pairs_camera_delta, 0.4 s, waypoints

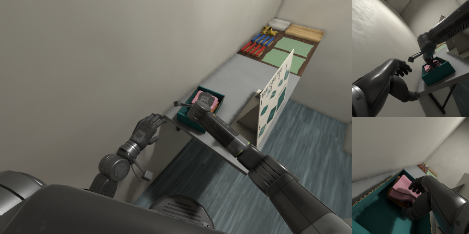R 139 -63 765, 14 29 95, 34 -91 23, 57, tips 15 11 124, 21 83 125, 4 83 125, -12 83 122, -27 84 110. L -64 51 588, 37 -7 92, -36 91 21, 62, tips 15 -8 125, 21 -86 126, 4 -86 125, -13 -86 122, -27 -88 109. Base. Head 14 52. Camera 1430, 0 -61 -79

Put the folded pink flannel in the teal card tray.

R: position x=-2 y=+2 z=-3 rotation rx=-2.1 ry=-0.6 rz=+0.4 grip=+14 thumb thumb_x=+0 thumb_y=-7 thumb_z=+0 index index_x=+0 index_y=+7 index_z=+0 middle middle_x=+0 middle_y=+7 middle_z=+0 ring ring_x=+0 ring_y=+7 ring_z=+0 little little_x=+0 little_y=+7 little_z=-1 | L: position x=+0 y=+0 z=+0 rotation rx=+0.1 ry=+0.0 rz=+0.0 grip=-1 thumb thumb_x=+0 thumb_y=+0 thumb_z=+0 index index_x=+0 index_y=+0 index_z=+0 middle middle_x=+0 middle_y=+0 middle_z=+0 ring ring_x=+0 ring_y=+0 ring_z=+0 | base forward=+0 left=+0 turn_left=+0.0
